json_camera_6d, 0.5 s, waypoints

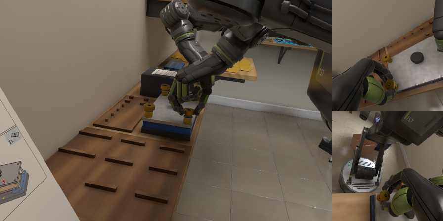R 93 -62 891, -9 93 35, 74 30 -60, 21, tips 13 26 124, 24 62 126, 6 62 125, -10 41 66, -22 39 60. L 53 -3 723, -9 93 35, 100 9 3, 20, tips 15 -28 124, 24 -64 125, 6 -63 124, -10 -41 64, -21 -40 57. Base. Camera 327, 10 -93 -35
{"right": {"position": [0.093, -0.062, 0.891], "rotation": [0.669, -0.206, 0.715, 0.738, 0.302, -0.603], "gripper": 0.021, "thumb": [0.013, 0.026, 0.124], "index": [0.024, 0.062, 0.126], "middle": [0.006, 0.062, 0.125], "ring": [-0.010, 0.041, 0.066], "little": [-0.022, 0.039, 0.060]}, "left": {"position": [0.053, -0.003, 0.723], "rotation": [0.006, -0.351, 0.937, 0.996, 0.088, 0.026], "gripper": 0.020, "thumb": [0.015, -0.028, 0.124], "index": [0.024, -0.064, 0.125], "middle": [0.006, -0.063, 0.124], "ring": [-0.010, -0.041, 0.064], "little": [-0.021, -0.040, 0.057]}, "base": [0.000, 0.000, 0.000]}

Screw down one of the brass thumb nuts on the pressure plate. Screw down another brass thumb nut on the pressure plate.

{"right": {"position": [0.092, -0.061, 0.891], "rotation": [0.988, 0.042, 0.146, 0.121, 0.364, -0.923], "gripper": 0.004, "thumb": [0.017, 0.041, 0.121], "index": [0.023, 0.054, 0.123], "middle": [0.006, 0.056, 0.123], "ring": [-0.010, 0.041, 0.061], "little": [-0.021, 0.040, 0.055]}, "left": {"position": [0.053, -0.003, 0.724], "rotation": [0.650, -0.207, 0.731, 0.754, 0.295, -0.587], "gripper": 0.005, "thumb": [0.015, -0.043, 0.121], "index": [0.023, -0.057, 0.123], "middle": [0.006, -0.060, 0.123], "ring": [-0.010, -0.041, 0.059], "little": [-0.021, -0.040, 0.054]}, "base": [0.000, 0.000, 0.000]}
